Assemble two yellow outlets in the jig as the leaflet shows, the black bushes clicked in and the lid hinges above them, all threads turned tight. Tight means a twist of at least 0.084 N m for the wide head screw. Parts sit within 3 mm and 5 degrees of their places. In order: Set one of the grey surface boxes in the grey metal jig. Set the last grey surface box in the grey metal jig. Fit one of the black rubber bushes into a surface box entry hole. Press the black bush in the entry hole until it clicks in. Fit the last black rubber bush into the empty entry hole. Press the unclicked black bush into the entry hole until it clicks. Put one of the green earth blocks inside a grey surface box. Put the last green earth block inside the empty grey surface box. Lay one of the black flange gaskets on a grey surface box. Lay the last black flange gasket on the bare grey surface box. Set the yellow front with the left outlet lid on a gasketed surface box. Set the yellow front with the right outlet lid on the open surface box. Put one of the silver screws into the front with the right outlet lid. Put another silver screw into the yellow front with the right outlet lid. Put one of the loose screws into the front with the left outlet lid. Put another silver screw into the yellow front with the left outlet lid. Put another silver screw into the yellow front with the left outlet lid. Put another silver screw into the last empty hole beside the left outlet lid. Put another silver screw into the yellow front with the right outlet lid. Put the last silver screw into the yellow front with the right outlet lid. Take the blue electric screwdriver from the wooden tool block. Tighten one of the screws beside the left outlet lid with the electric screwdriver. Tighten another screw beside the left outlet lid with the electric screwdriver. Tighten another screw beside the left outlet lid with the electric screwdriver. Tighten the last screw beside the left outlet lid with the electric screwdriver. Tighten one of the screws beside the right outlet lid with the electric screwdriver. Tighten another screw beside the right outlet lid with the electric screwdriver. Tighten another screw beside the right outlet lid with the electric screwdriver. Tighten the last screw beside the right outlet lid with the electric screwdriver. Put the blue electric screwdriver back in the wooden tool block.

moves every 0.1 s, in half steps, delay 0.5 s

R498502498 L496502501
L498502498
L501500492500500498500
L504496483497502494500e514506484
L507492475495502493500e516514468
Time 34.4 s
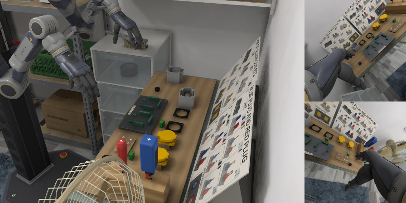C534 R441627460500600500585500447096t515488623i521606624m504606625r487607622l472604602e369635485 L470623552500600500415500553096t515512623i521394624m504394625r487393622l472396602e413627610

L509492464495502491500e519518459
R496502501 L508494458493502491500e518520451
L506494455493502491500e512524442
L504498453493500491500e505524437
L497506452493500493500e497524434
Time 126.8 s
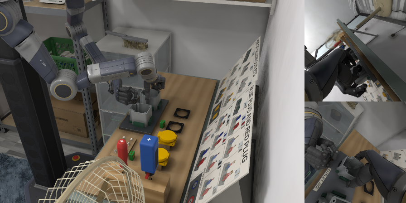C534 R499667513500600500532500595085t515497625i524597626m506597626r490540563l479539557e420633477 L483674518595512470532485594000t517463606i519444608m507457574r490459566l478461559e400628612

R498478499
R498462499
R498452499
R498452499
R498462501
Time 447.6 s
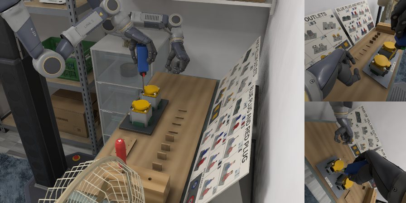C534 R490624512502598479599501514038t521520625i520572626m503574625r487573621l472567609e410610472 L521651534461587469438500578006t518468607i518438608m506456574r490460566l478461559e450606579

R496500499500496500500t494521495i501487497
Rt494518496i501488498m500493498
Rt494516496i500489498m500494498
Rt495515496i500490498
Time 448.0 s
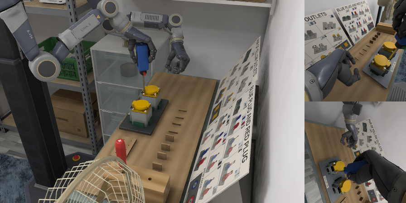C534 R490623511507598480594500533036t524522625i520573626m503573625r487572621l472567609e407611470 L521651534461587469438500578006t518468607i518438608m506456574r490460566l478461559e450606579

R497500499500498500500t495514497i500492498r501499500
hold
Rt497519496i500491498r501498500
R497496499t497522495i500490498m500492498
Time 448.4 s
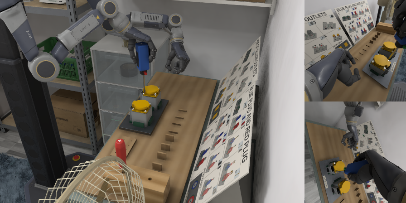C534 R490623512508598480594500535037t520521625i520572626m503573626r487573621l472567609e407611470 L521651534461587469438500578006t518468607i518438608m506456574r490460566l478461559e450606579

R497484499r500497500
R498472501500502500500
R500460506500512500500
R502454514500522500500t498521495m501492497
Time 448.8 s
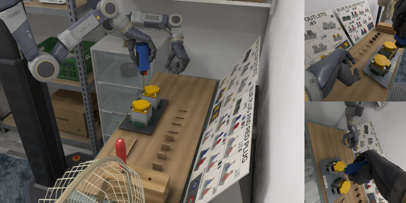C534 R490623511508598480593500536038t517520625i520572625m503574626r488574621l472567609e407611470 L521651534461587469438500578006t518468607i518438608m506456574r490460566l478461559e450606579

R507460517500530500500
R509474520500534500500
R509486520500536500500
R509494520499536498500
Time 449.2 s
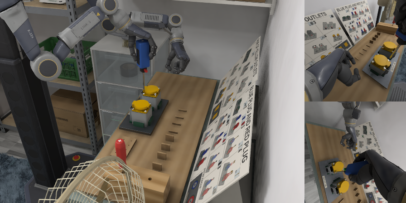C534 R490618512507598480595500532038t516520625i520572625m503574626r487575622l472567609e411609471 L521651534461587469438500578006t518468607i518438608m506456574r490460566l478461559e450606579

R509500520499534498500
R508506518500534500500t497522495r501496499
R510514518500536500500
R508522518500534500500
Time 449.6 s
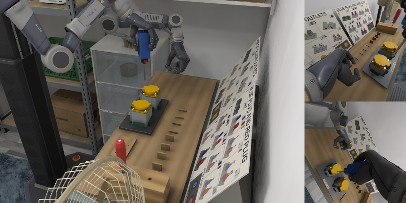C534 R493612517501598479600500507038t516520625i520572625m504574625r487575622l472567609e420605477 L521651534461587469438500578006t518468607i518438608m506456574r490460566l478461559e450606579

R504526513500522500500
R502526506500512500500
R499518503500506500500t497521495
R497508499
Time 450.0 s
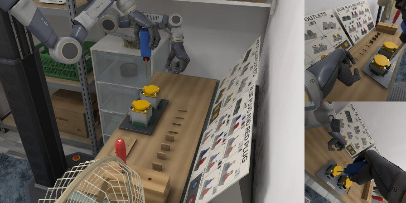C534 R495614522495598479597500477038t515520625i520572625m504574625r488575621l472567609e425600484 L521651534461587469438500578006t518468607i518438608m506456574r490460566l478461559e450606579

R497502499
hold
hold
R496506501499502498500t497520495i500491498m500492498r500496499
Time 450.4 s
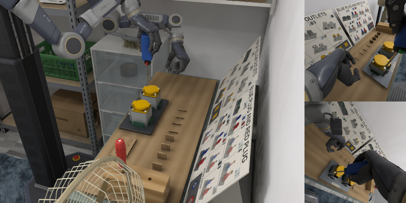C534 R496618523493598480595500468038t515520625i520571625m504574625r488575621l472567609e426599487 L521651534461587469438500578006t518468607i518438608m506456574r490460566l478461559e450606579

R496512501497502499500
R496512499
R496510499r500497500l501500500
R496510499
R497508499
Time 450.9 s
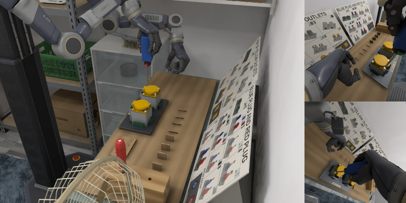C534 R496619523493598480595500468038t515520625i520571625m504574625r488575621l472567609e426599487 L521651534461587469438500578006t518468607i518438608m506456574r490460566l478461559e450606579

R497508499
R497510499
R497512499
R495514497t499522495i500491498r501496499l499500500
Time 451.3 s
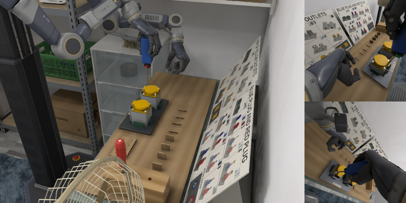C534 R496622524493597479595499467038t514520625i520571625m504574626r487575621l473568609e425600487 L521651534461587469438500578006t518468607i518438608m506456574r490460566l478461559e450606579

R495516497t500524494i500490498m500491497r501495499
Rt501525494
Ri500489498
Rt501526494
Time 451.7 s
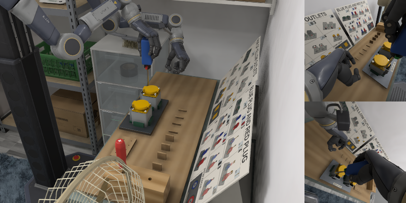C534 R496623524494598479595499467038t513519624i520571625m504574625r487575622l473568609e425600487 L521651534461587469438500578006t518468607i518438608m506456574r490460566l478461559e450606579

hold
R495516497
Rt501524494i500490498r500496499
hold
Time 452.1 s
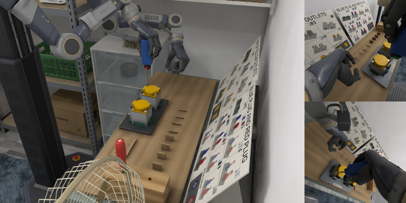C534 R496623524494598479595499467038t513519624i520571625m503574625r487575621l472568609e425600487 L521651534461587469438500578006t518468607i518438608m506456574r490460566l478461559e451606579

Rt502523495i500491498m501492498l499500500
R494514496
R494514496
Rl501500500
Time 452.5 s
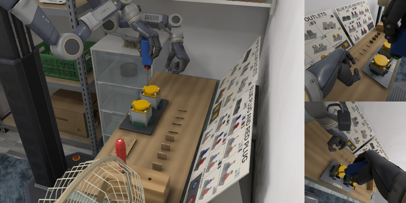C534 R496623524494598479595499467038t513519624i520571625m503574625r487575621l472568609e425600487 L521651534461587469438500578006t518468607i518438608m506456574r490460566l478461559e451606579

hold
R495514497r501497500
hold
R495514497
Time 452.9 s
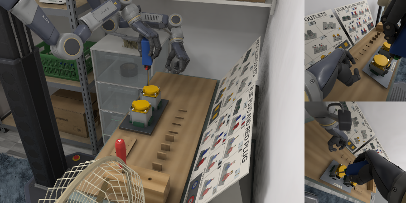C534 R496624524494598479595499467038t514519624i520571625m504574625r487575621l471568609e425600487 L521651534461587469438500578006t518468607i518438608m506456574r490460566l478461559e451606579

hold
R494514496
hold
hold
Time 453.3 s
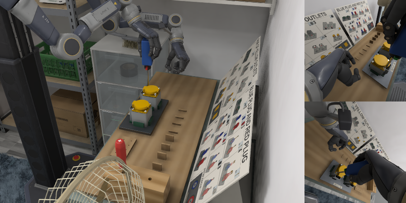C534 R496624524494598479595499467038t514519625i520571625m504574625r487575621l472568609e425600487 L521651534461587469438500578006t518468607i518438608m506456574r490460566l478461559e451606579

R495514497
hold
R495514497t503523495m500492498l499500500
hold
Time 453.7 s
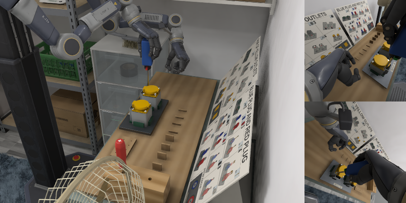C534 R496624524494598479595499467038t514519625i520571625m504574625r487575621l472568609e424600487 L521651534461587469438500578006t518468607i518438608m506456574r490460566l478461559e451606579

hold
Rr500496499l501500500
R495514497
hold
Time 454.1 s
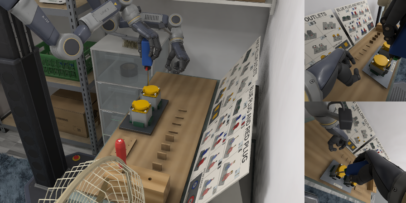C534 R496624524494598479595499467038t514519625i520571625m504574625r487575621l472568609e424600487 L521651534461587469438500578006t518468607i518438608m506456574r490460566l478461559e451606579

hold
R494514496
hold
R495514497
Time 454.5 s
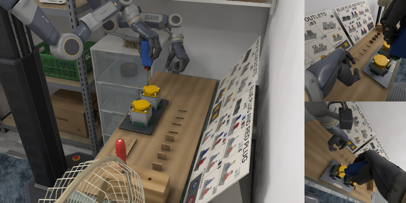C534 R496624524494598479595499467038t515519625i520571625m504574625r487575621l472568609e424600487 L521651534461587469438500578006t518468607i518438608m506456574r490460566l478461559e451606579

hold
hold
hold
hold
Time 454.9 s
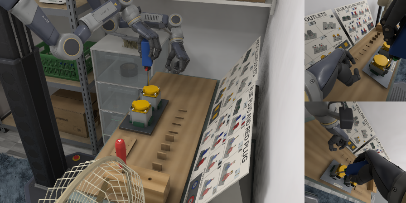C534 R496625524494598479595499467038t515519625i520571625m504573625r487574621l472568609e424600487 L521651534461587469438500578006t518468607i518438608m506456574r490460566l478461559e451606579

R495514497
hold
hold
R494514496
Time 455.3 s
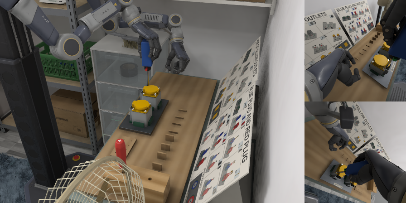C534 R496625524494598479595499467038t515519625i520571625m504574625r487574621l472568609e424600487 L521651534461587469438500578006t518468607i518438608m506456574r490460566l478461559e451606579

hold
hold
Rt507523495r500496500
Rt512524495i500494499r500496500
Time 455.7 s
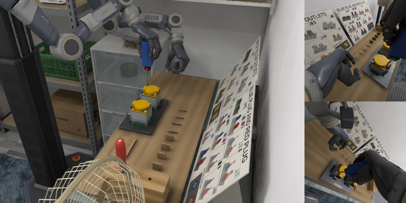C534 R496625524494598479595499468038t514519624i520571625m504574625r487575621l472568609e424600487 L521650534461587469438500578006t518468607i518438608m506456574r490460566l478461559e451606579

Rt517524495i500497499l499500500
Rt518523496i500498499m498492498
Rt518522496
Rt518523495l501500500
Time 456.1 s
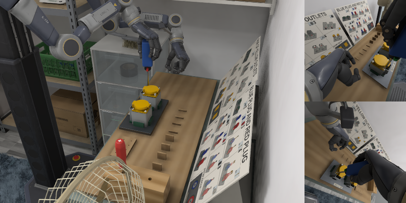C534 R496625524495598479595498469038t505518624i521568625m505574625r487577621l472568609e424601487 L521651534461587469438500578006t518468607i518438608m506456574r490460566l478461559e451606579

Rt520527494i499495499m499491498
Rt521531492i499493499m499490498r501495499
Rt521534490i499492498m498489497l500499500
R497508497t522534490
R497504497501504502500t521533491m498489498r500495499l499500500
R494502496501492502500t520532492i499493499l501500500e502502487
R492498496500478500500t519530492m498490498
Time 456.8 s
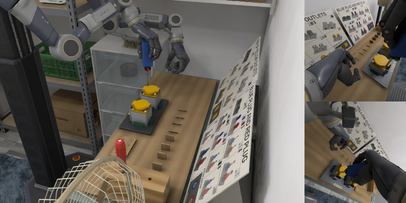C534 R496625524495597478595499470039t507518624i521568625m505575625r487576621l472568609e424601486 L521651534461587469438500578006t518468607i518438608m506456574r490460566l478461559e451606579

R492498496500472500500t517527493i499494499r501496499l501500500
R493498498501470497500t513523495i500494499m499492498
R495496497501468497500t510520496i500494499m500493499r501497500
R496496499499468498500t507519496
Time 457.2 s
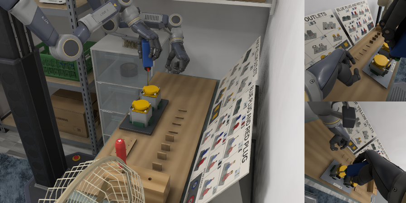C534 R496625524495597478597500478039t511518625i520569625m504575625r486575621l472567609e424601485 L521651534461587469438500578006t518468607i518438608m506456574r490460566l478461559e451606579

R496496499499468498500t505518496
R496494499501470497500
R495492497501470497500t500517496i500491498r500498500
R495492497501474497500t497518496i500490498m500494498
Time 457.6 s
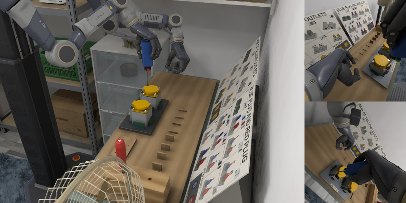C534 R495625523501597478600500504038t519519625i521572626m504574626r487573621l473567609e420604480 L521651534461587469438500578006t518468607i518438608m506456574r490460566l478461559e450606579

R495498497500482500500t496519496i500489498r501498500
R496500499500490500500t495520496m500493498r501497499
hold
hold
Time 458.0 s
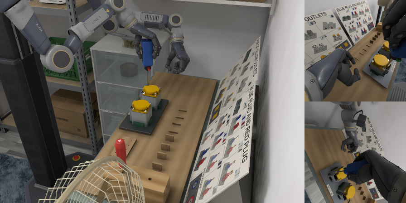C534 R495624523506597478597500525037t523521624i520573626m503573626r487572621l473567609e417606476 L521651534461587469438500578006t518468607i518438608m506456574r490460566l478461559e450606579

R497500499500500500500t495517496i500490498m501494498r501498500
Rt495515497i500491498
Rt494514497i500492498
Rt495514497i500493498m500494498
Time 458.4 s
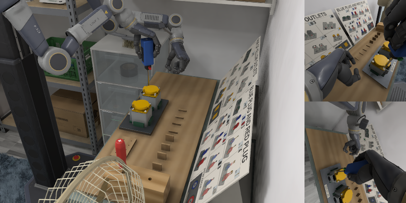C534 R495624523508597479594499534037t521520625i520572626m503573626r487572621l473567609e416607474 L521651534461587469438500578006t518468607i518438608m506456574r490460566l478461559e450606579

R497496499t496515497
R497484499t497518496i500492498m500493498r500496499
R497472499t497521495i500490498
R503460497500510500500t497523494m500492497
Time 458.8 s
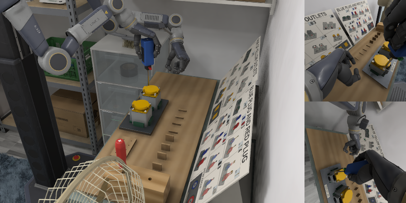C534 R495624523508597479594500534038t518519625i521572626m504574626r487573622l473567609e416607474 L521651534461587469438500578006t518468607i518438608m506456574r490460566l478461559e450606579

R511454494500522500500
R519460494500528500500t497522495
R521472493500532500500
R522484491500536500500
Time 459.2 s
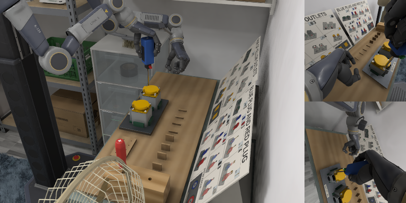C534 R495619523508597479594500533038t516519625i521571625m504574626r487573622l473567609e417606475 L521651534461587469438500578006t518468607i518438608m506456574r490460566l478461559e450606579

R522494491498534501500
R522500491497534499500
R522504491499534498500
R520514491500534500500
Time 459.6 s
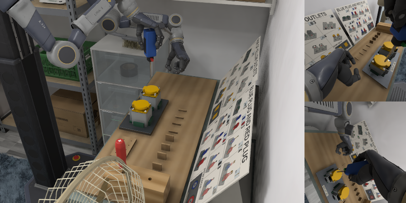C534 R500612522503598478599500510038t516520625i521571625m504574625r487574622l473567609e425602479 L521651534461587469438500578006t518468607i518438608m506456574r490460566l478461559e450606579

R520524491500532500500
R513526494500524500500
R505524496499512498500t497521495m500492498
R501516497499504498500
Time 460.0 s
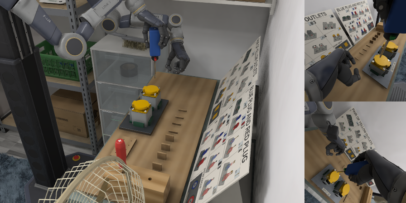C534 R504612520497597477599500487038t516520625i521571625m504574625r487574622l473567609e430597484 L521651534461587469438500578006t518468607i518438608m506456574r490460566l478461559e450606579

R497508499500502500500
R497502499
hold
hold
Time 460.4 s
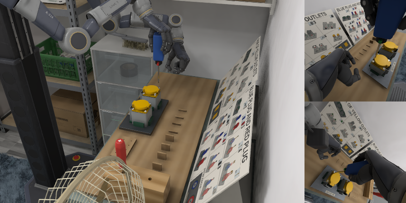C534 R508618519493597478595500469038t516520625i521571625m504574625r487574622l473567609e432595487 L521651534461587469438500578006t518468607i518438608m506456574r490460566l478461559e450606579

R496506499
R494512500502500499500
R494514500t496520495i500491498r501495499
R497510499
R497508499
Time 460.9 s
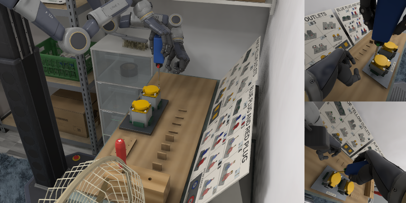C534 R508619519493597478595500468038t515520625i521571625m504574626r487574622l473567609e432595487 L521651534461587469438500578006t518468607i518438608m506456574r490460566l478461559e450606579

R497508499
R497510499
R496510499t497522495
R496514499500500500500
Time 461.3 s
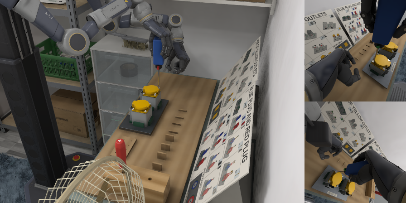C534 R508622519493598479595500468038t515519625i521571625m504574626r487574622l473567609e431596486 L521651534461587469438500578006t518468607i518438608m506456574r490460566l478461559e450606579

R495516497
R495516497
hold
R495516497t500522495r501495499
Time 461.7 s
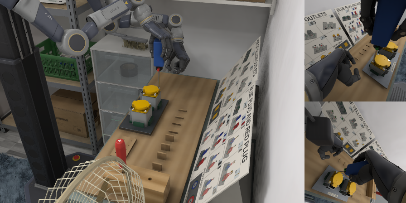C534 R508623519494598479595500468038t514519625i521571625m504574626r487574622l473567609e430596486 L521651534461587469438500578006t518468607i518438608m506456574r490460566l478461559e450606579

hold
R494516496
hold
hold
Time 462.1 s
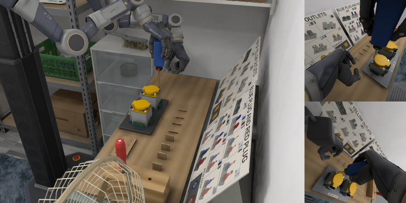C534 R508623519494598479595499468038t513519625i521571625m504574626r487574622l473567609e430596486 L521651534461587469438500578006t518468607i518438608m506456574r490460566l478461559e451606579

R495516497
Rt501522495l499500500
hold
R492516496
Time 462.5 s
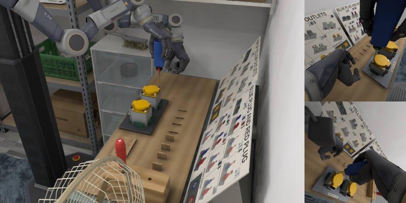C534 R508623519494598479595499468038t513519625i521571625m504574626r487575621l473567609e430596486 L521651534461587469438500578006t518468607i518438608m506456574r490460566l478461559e451606579

hold
hold
R495516497t502523494l501500500
hold
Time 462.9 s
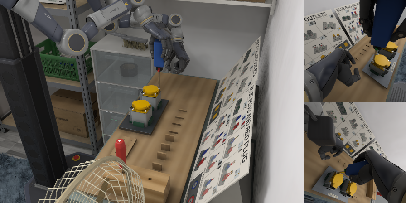C534 R508624520494598479595499468038t513519625i521571625m504574626r487575621l472567609e430596486 L521651534461587469438500578006t518468607i518438608m506456574r490460566l478461559e451606579

Ri499491498m500491497
Rt502526494i499489498r501495499
Rt501527493m501490497
R494514496t501528492i500488497
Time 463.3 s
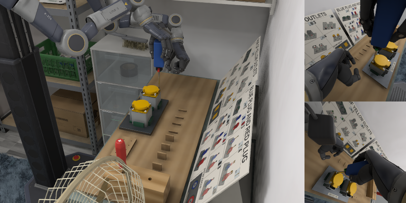C534 R508624519494598479595499468038t514519625i521571625m504574626r487574621l472567609e430596486 L521651534461587469438500578006t518468607i518438608m506456574r490460566l478461559e451606579

Rt501527493
R495514497i500489497
R495514497m500491497
hold
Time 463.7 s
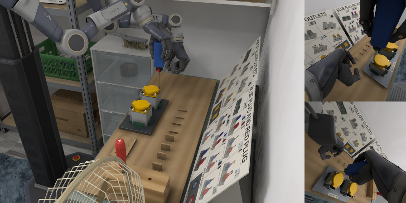C534 R508624520494598479595499469038t515519624i520571625m503574625r487574621l473567609e430596486 L521651534461587469438500578006t518468607i518438608m506456574r490460566l478461559e451606579

R495514497
hold
hold
R495514497
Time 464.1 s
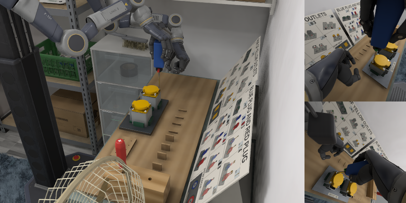C534 R508624519494598479595499469038t514519624i520571625m504574625r487574621l473567609e430596486 L521651534461587469438500578006t518468607i518438608m506456574r490460566l478461559e451606579

hold
R492514496
hold
R495514497
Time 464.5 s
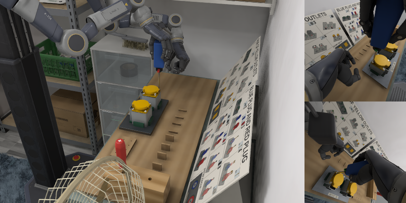C534 R508625519494598479595499469038t514519624i520571625m504574625r487574621l473567609e430596486 L521651534461587469438500578006t518468607i518438608m506456574r490460566l478461559e451606579

R495514497
hold
hold
hold
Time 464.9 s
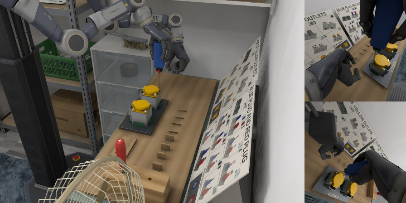C534 R508625519494598479595499469038t514520624i520571625m504574625r487574621l473567609e430596486 L521651534461587469438500578006t518468607i518438608m506456574r490460566l478461559e451606579

R495514497
Rt502528493
hold
hold
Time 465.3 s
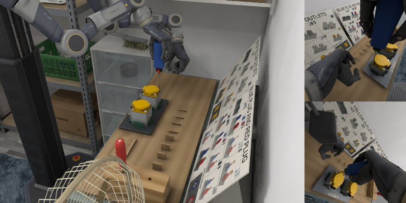C534 R508625520494598479595499469038t514520624i520571625m504574625r487574621l473567609e430596486 L521651534461587469438500578006t518468607i518438608m506456574r490460566l478461559e451606579

hold
R494516496t505527493r501495499
hold
Rt508528493i500490498l499500500
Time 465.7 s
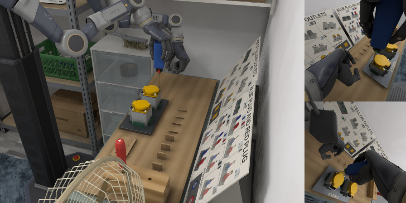C534 R508625520494598479595499469038t513520624i520571625m504574625r487575621l473567609e430596486 L521650534461587469438500578006t518468607i518438608m506456574r490460566l478461559e451606579

Rt514529493i500492499r500494499
Rt515528493i500493499
Rt516527494i500494499m499490498
Rt516525495i499495499r500495499l500501500
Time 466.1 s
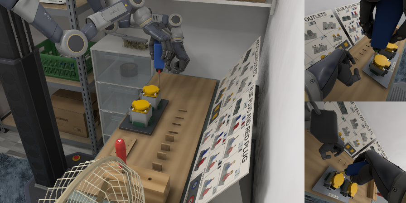C534 R508625520495598479595498470038t509519624i520570625m504575625r488577621l473567609e429597486 L521651534461587469438500578006t518468607i518438608m506456574r490460566l478461559e451606579

Rt517524495m499491498
Rt517523495i499496499
Rt516522495r499496500l501499500
R494514496i500496499
R494510496t517524495i500495499
R494504496501504502500t518529493i500493499m499490498r500495499
R494500496501492502500t519531491i499491498m499489497l499500500
R492498496501480502500r500495499l501500500
